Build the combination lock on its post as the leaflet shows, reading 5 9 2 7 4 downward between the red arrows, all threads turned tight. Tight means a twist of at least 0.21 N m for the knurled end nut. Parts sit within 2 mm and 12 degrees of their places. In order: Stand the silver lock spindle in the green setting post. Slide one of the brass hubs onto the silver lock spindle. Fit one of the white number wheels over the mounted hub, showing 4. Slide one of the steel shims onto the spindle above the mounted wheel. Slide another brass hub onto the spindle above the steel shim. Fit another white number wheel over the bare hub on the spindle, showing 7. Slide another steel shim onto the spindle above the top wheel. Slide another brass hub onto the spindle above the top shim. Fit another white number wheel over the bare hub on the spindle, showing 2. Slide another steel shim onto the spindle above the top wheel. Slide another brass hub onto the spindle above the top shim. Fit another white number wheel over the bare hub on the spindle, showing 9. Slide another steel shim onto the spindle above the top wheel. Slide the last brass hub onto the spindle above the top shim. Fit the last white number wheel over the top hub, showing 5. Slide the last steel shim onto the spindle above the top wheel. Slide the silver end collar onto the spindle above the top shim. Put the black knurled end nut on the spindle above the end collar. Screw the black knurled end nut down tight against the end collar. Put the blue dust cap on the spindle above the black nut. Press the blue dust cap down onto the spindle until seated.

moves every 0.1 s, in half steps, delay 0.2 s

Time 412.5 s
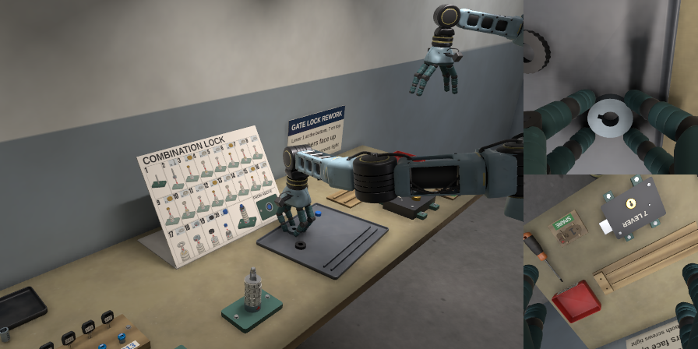C524 R640575591501600500404501471112t519434631i519566631m481566631r481434631e712535574 L528664526500600500425500566017t519516631i519482632m481479632r481517631e563595460

Li500517492m500517493r500485493
Li500516494m500515494
L500496498i500515494
L500476496t500493498
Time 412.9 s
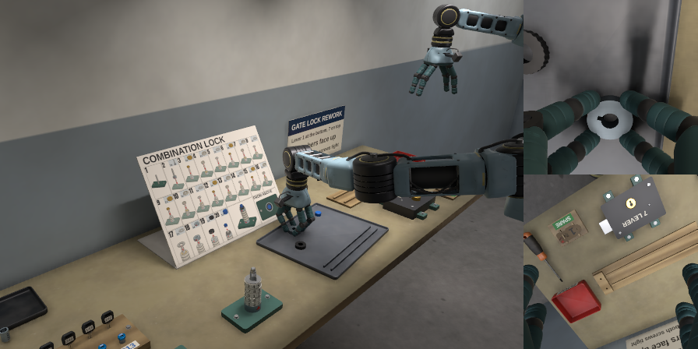C524 R639575591501600500404501471112t519434631i519566631m481566631r481434631e712535574 L528665527500600500425500566014t519515629i519484629m481483630r481515630e563595460

L497452490
L490428463500496500500
L479418429500492500500
L467422392500490500500
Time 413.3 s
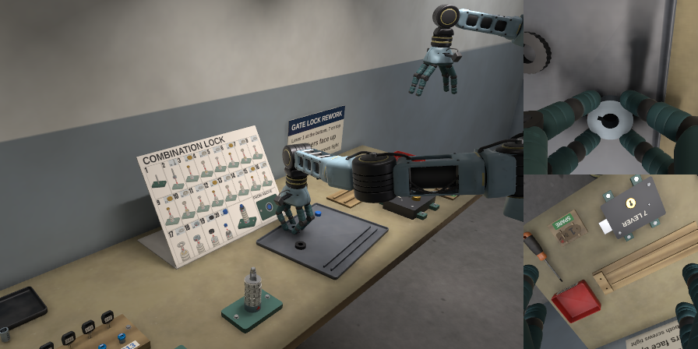C524 R639575592501600500404501471112t519434631i519566631m481566631r481434631e712535574 L527661526500600500424500566014t519515629i519484630m481484630r481516630e562593457

L459432368500488500500
L454440353500486500500
L452444349500484498500
L452446345498484498500
